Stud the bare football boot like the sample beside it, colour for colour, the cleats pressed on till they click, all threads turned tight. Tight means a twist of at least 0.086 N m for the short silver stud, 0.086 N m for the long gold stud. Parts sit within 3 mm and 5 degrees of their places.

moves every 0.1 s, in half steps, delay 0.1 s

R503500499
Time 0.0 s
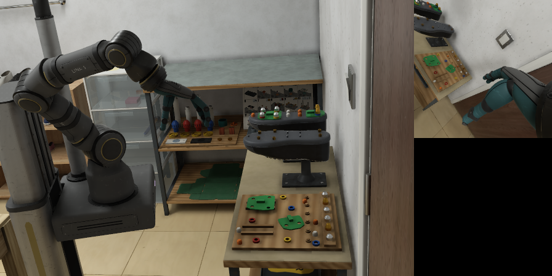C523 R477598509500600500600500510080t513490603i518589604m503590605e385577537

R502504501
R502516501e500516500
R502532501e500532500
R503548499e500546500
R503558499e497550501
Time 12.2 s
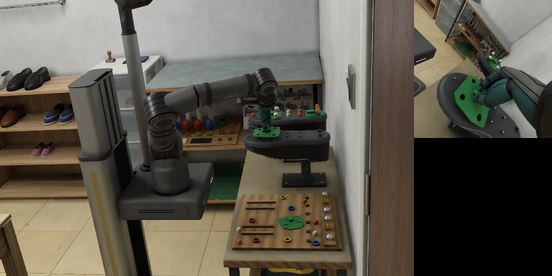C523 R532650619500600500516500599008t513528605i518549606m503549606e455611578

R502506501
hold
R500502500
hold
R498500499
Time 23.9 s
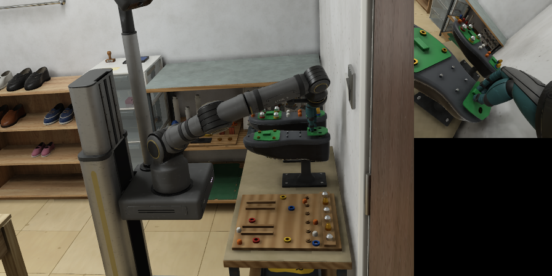C523 R568651614500600500516500599008t513529605i518549606m504550605e492625588

hold
R497500501
R497500498
R498500496
R501502496
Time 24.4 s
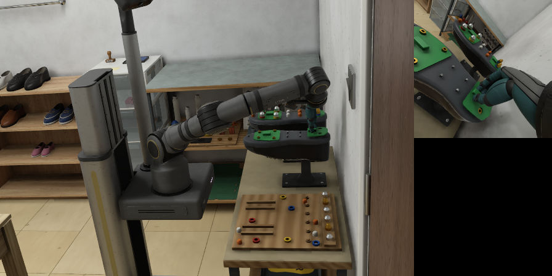C523 R568651614500600500516500599008t514529605i518549606m504549605e492625588

R503502499
hold
hold
R500502500
hold
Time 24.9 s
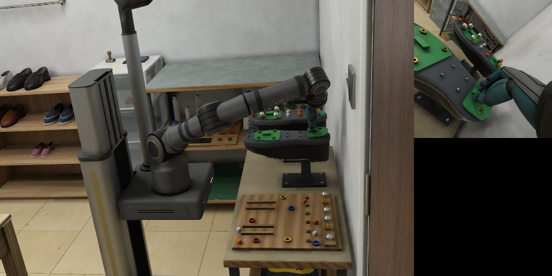C523 R568651614500600500516500599008t514528605i518549606m504549605e492625588

hold
Rt500509497m499499500
hold
hold
R501500498500496500500
R499500497500492500500
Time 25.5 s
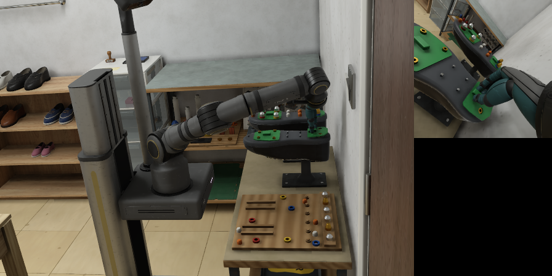C523 R568651614500600500515500599008t513528605i518549606m503549605e492625588

R499500497500490500500
R498500499500492500500
hold
hold
R500502500
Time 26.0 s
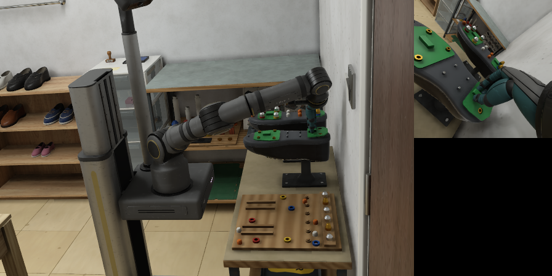C523 R568651613500600500510500600008t513528605i518549606m503549605e493626589

hold
Rt499509498m501500500
hold
hold
hold
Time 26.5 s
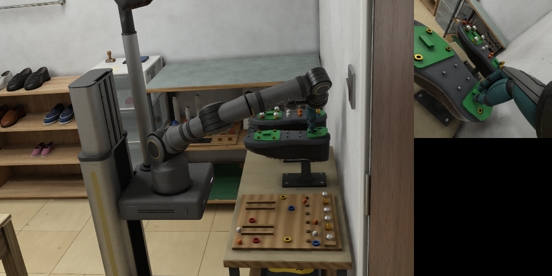C523 R568652613500600500510500600008t513528605i518549606m504549605e493626589

R500502500
hold
hold
hold
R501494498
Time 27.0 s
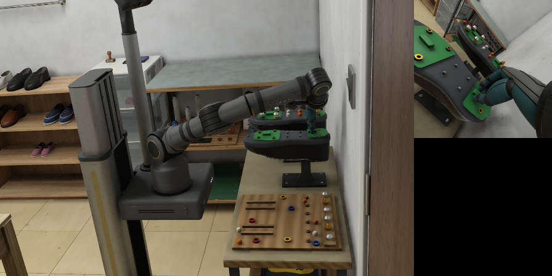C523 R568652613500600500510500600008t513529605i518549606m504550605e493626589

R500488500
R500488500
hold
hold
hold
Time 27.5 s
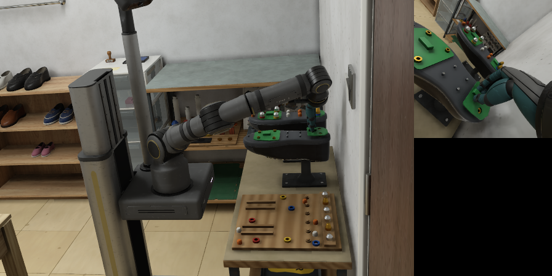C523 R568650613500600500510500599008t513529605i518549606m504550605e494626590

Rm500498499
Rt500504498i500501500m500497499
Rt500490501i500516502m500488487
Rt500478501i499529501m501486473
Rt499468500i497532499m502488462
Rt500470497i496527496
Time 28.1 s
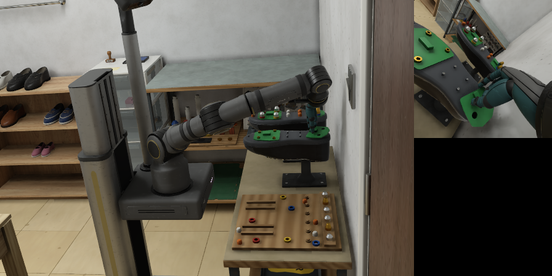C523 R568650613500600500510500600031t512511607i517574608m505536580e494626590

Ri496515496m500500485
Rt501489497m500500495
Rm500501496
hold
hold
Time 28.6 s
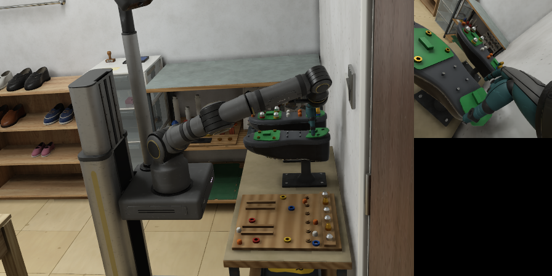C523 R568650613500600500510500600060t513490603i513589604m505537563e494626590

hold
R497484493t500508502i500491502
R494468484500504500500t500514502i500485502
R485462457500526500500t500516501i500483501
R474470430500548500500i500487500
R464490405500568500500t500509500i500489500e395456438
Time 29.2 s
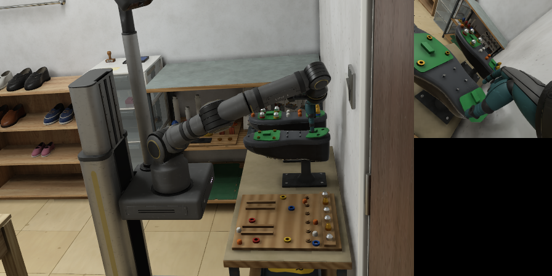C523 R567646611500600500515500599042t513501605i513575606m505537563e492624589

R461514398500576500500t500510500i500488500e380456443
R462546404500582500500t500512500i500488500e378460456
R466570413500582500500i500495500e385466471
R472590427500582500500t500509500i500495500e401468490
R476600439500582500500t500501499i500495499m500500499e421466508
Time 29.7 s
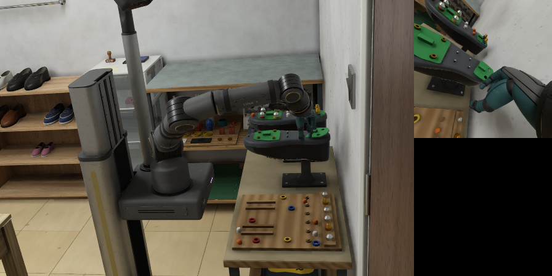C523 R558653588500600500571500570018t513517605i513559605m505537562e463614577

R480606446500582500500t499500500i500498500m500499500e443464522
R483606453500578500500t500501500m500499500e466462530
R486600462500566500500t500506499i500497499m500500499
R490588472500550500500t500502500i499500500m500501500
R494566484498528499500t500502500i500498500
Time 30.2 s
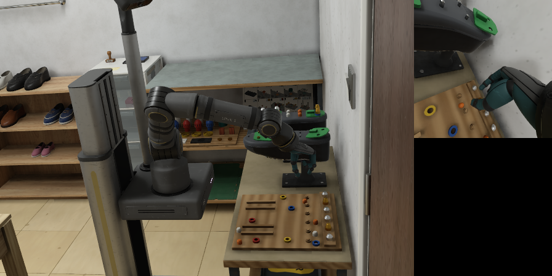C523 R554677577499600501598501519012t513521604i513556605m505536562e456607583

R498546492498512499500t500505499i501495499m500500499
R499526497t500502500i500499500m500500501
Rt499500500i500502500
Ri499504501m500500501
hold
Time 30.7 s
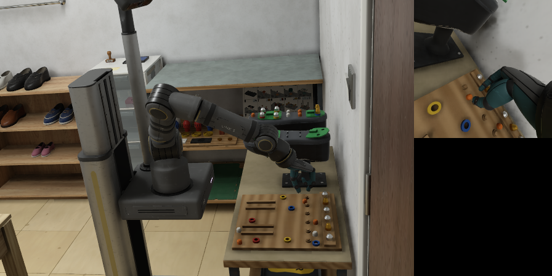C523 R554685575500600500599500510010t513523604i513555605m505537562e457607583

Rt500499500
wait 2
R503502499
R503506499
R503512499
R502514501
R502514501
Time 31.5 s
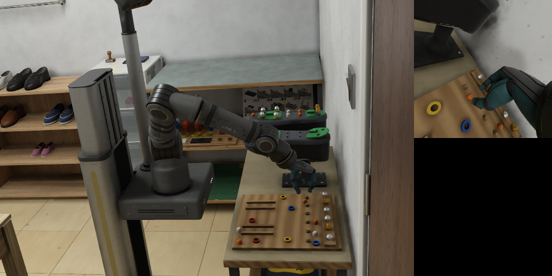C523 R554686575500600500599500510012t513522604i513557605m505537562e458608582

R502512501
R502512501
R502514501
R500514500
R500514500
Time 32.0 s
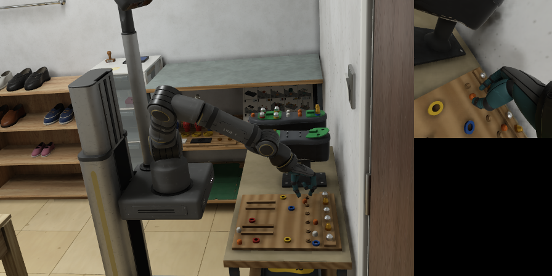C523 R554689576500600500599500510012t513522604i513557605m505537562e459609581

R500512500
R502514501
R500514500
R500514500
R500512500
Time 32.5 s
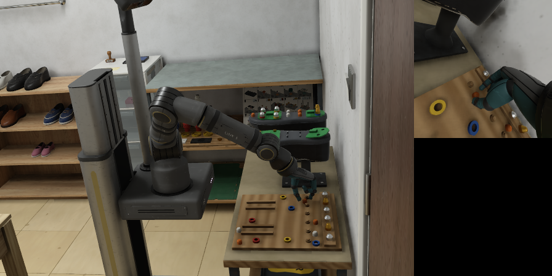C523 R554692576500600500599500510012t513522604i513557605m505537562e460610581

R501512498
R501508498
R500500500
hold
hold
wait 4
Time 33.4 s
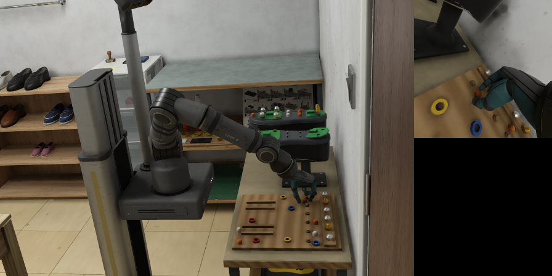C523 R554694576500600500599500510012t513522604i513557605m505537562e460610580

hold
Rt500502500i500497500
Rt500505500i500495500
Ri500494500
Rt500504500i501493500
Rt500504500i501493499
Rt500504500i501492499
Rt500501500i501494499
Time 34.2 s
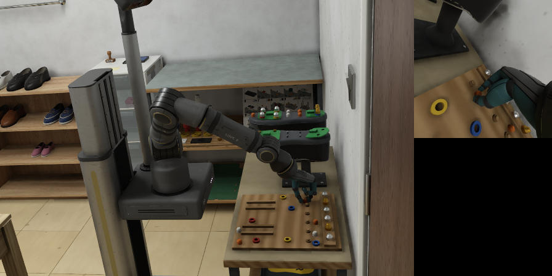C523 R554694576500600500599500510004t513528605i513551606m505537562e460610580

Rt500504499i501493498m500500499
Rt501508497i502489496m500500497
Rt501512496i502487495
Rm500500497
Rt501513496i502488496m500500497
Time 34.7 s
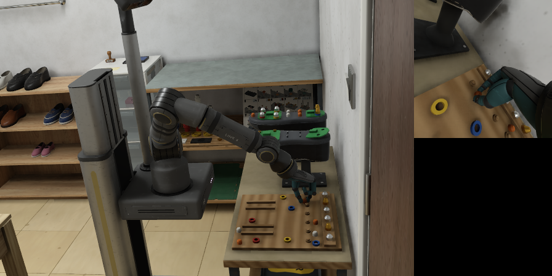C523 R554694576500600500599500510002t513528604i513549605m505537560e460610580

R501500498
Rm500500497
hold
hold
R500496500t502513496m500500498
R500490500
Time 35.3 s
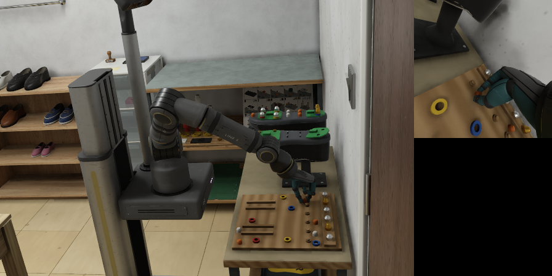C523 R554694576500600500599500510002t512528604i513548605m505537556e460610580

R498474503
R496456507500504500500m500500498
R486436517500516500500
R477422528500530500500
R470418538500538500500
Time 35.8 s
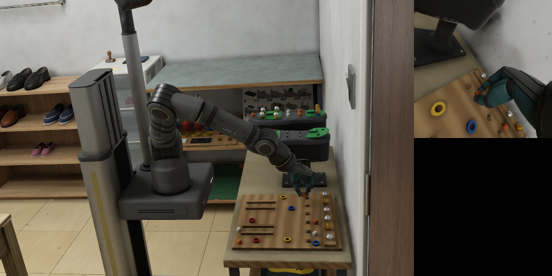C523 R553685577500600500600500505002t513528604i513549606m505537553e456603588

R467420543500540500500
R469436540500536500500
R474450533502530501500
R480462527502524501500
R477460528503524502500
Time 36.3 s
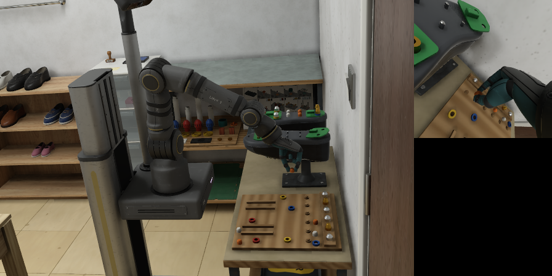C523 R546669586501600500597499477002t513528604i513549606m505537553e450593613

R473444535502530501500
R465428542500536500500
R463420545497540501500
R461422549498542499500
R459426552500544500500
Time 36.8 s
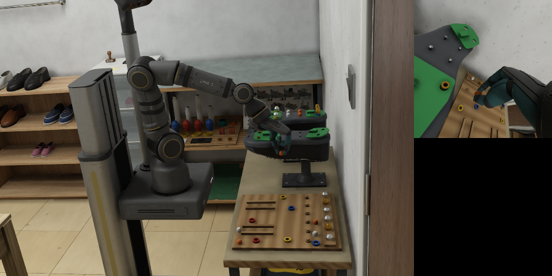C523 R539656595500600500588500453002t513528604i513549606m505537553e437593614

R456434557500544500500
R452442562500542500500
R449454567500542500500
R446470572502542501500
R445488574502540501500
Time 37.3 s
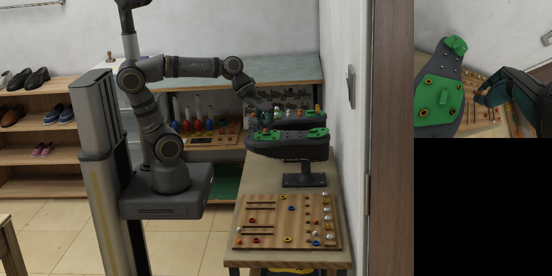C523 R528643608501600499568499427002t513528604i513549606m505537553e429595616

R447508570502534501500
R455522559502524501500
R469530540
R486528522e502500494
R496520507
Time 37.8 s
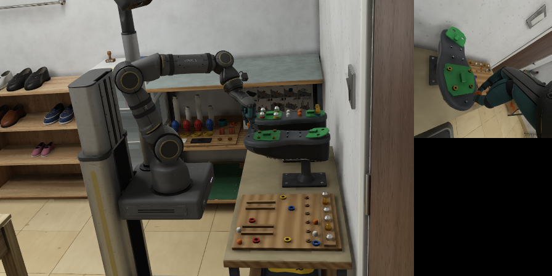C523 R518645621501600499552499414002t513528604i513549606m505537553e427595617

hold
Rt503513496m500501499
hold
hold
hold
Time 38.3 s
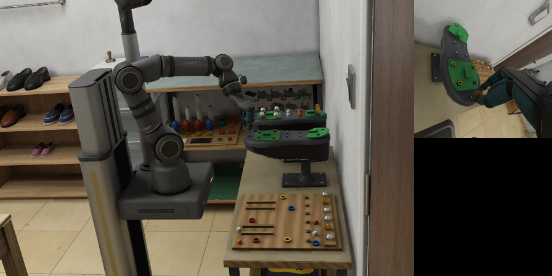C523 R517647621500600500552500414002t514528604i513549606m505538552e427595616

R503500499500502500500
hold
hold
hold
hold
hold
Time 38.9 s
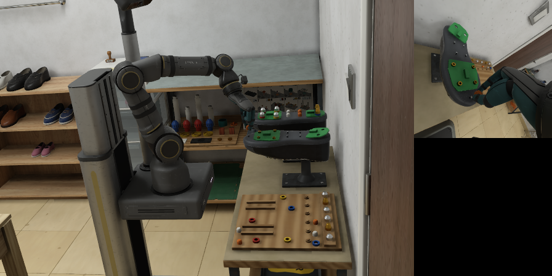C523 R517647621500600500551500414002t514528604i513549606m505538552e428595617

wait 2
R499506497
R499512497t500513496
R499518497
R501520498
R501520498
R501516498
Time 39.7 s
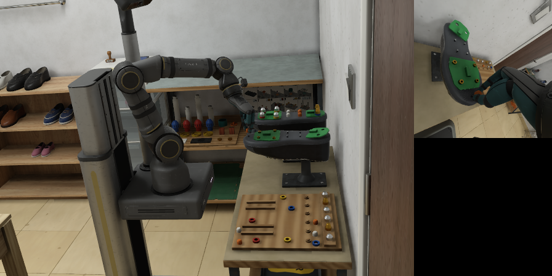C523 R517651621500600500551500414002t514529604i513549606m505538552e428595617

R501510498
R501508498
hold
R503504499
R502504501
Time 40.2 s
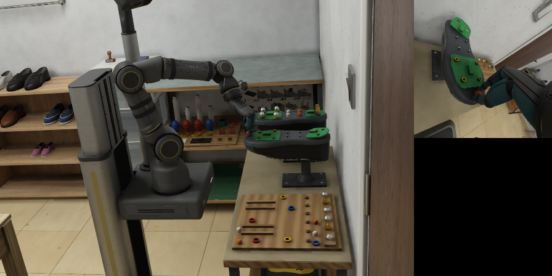C523 R517652621500600500551500414002t513529604i513549606m505538552e428595617

hold
R501504498
hold
hold
hold
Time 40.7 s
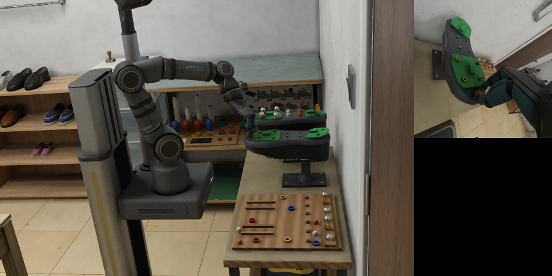C523 R517653621500600500551500414002t513529604i513549606m505538552e428595617

R501502498t501516494i502485494
R501504498t501512496i502488496
R501504498t500504499i501496499
Rt500499500i500501500
Rt500498500i500501500
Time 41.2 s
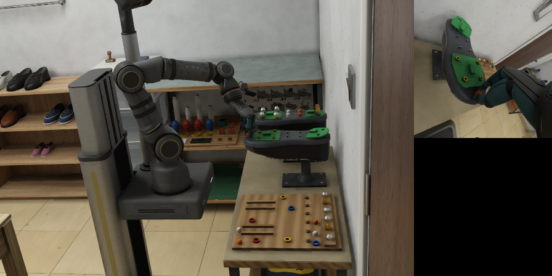C523 R517654621500600500551500414003t513528605i513549606m505538552e428595617

Rt500498500i500502500
Rt500498500i500503500
Rt500497500i500504500
Ri499504500
Rt500499500i499504500
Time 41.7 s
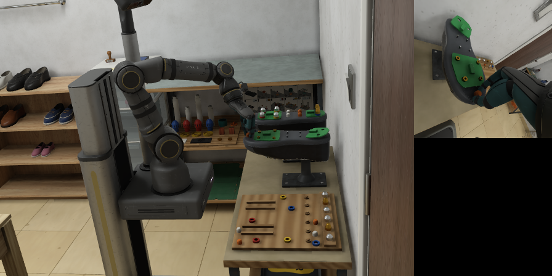C523 R517654621500600500551500414008t513524605i513553606m505538552e428595617

hold
Rt500501500
R501498498
R501494498
R502488497m500500502
R504482498t499503500i500496500m500499510
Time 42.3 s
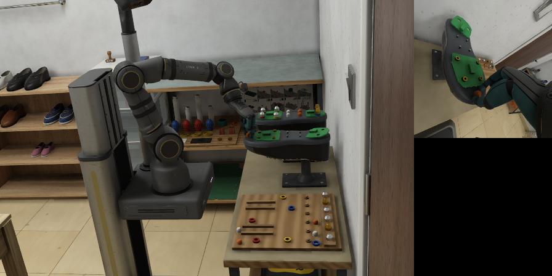C523 R517653621500600500551500414010t513524605i513556606m505538552e428595617

R504482498t499506500i500494500
R504488498i501493500
R502494497t500505500i501493500
Rt500505500i501493500
R501500498t500505500i501493500
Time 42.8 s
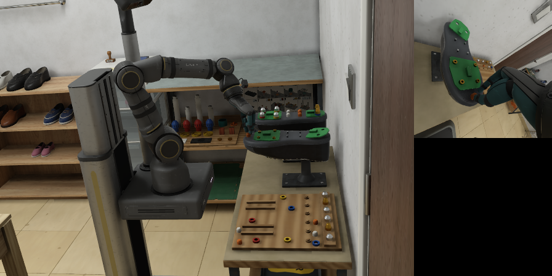C523 R517650621500600500551500414000t513530605i513549606m505537562e428595617

R501504498t500505500i501494499
R502510501t500503499i501495499
R500514500t500508497i501491497m500500499
R500518500m500500497
R500522500i501491497
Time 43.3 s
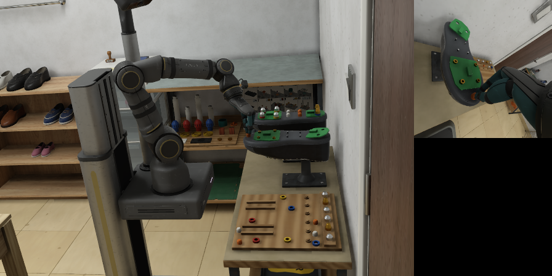C523 R517651621501600500551499414000t512534604i514543605m505537562e428595617

R500526500t501507498m500500497
R500530500501500503500
hold
R499530497
hold
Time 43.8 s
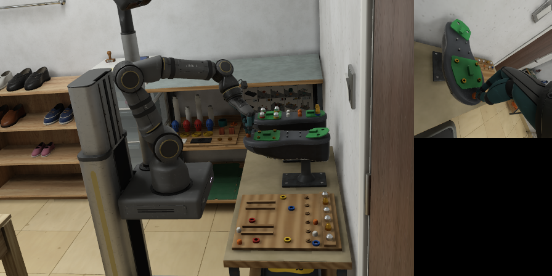C523 R517652622501600500551500414000t512535604i514543605m506537558e428595617

hold
R499520497
R499508497
R499498497
R499490497
R500488500t501507498
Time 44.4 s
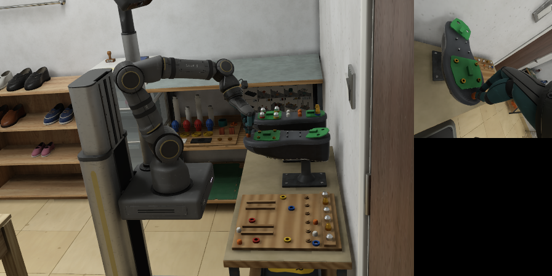C523 R517651621500600500551500414000t512535604i514543605m506537558e428595617

Rt502509497i502491497m500500499
Rt502510496i502491496m500500498
R501500498t502511496i502490496
Rt502513495i502488495
Ri501490496m500500499
Rt501507498i500496498m500499502
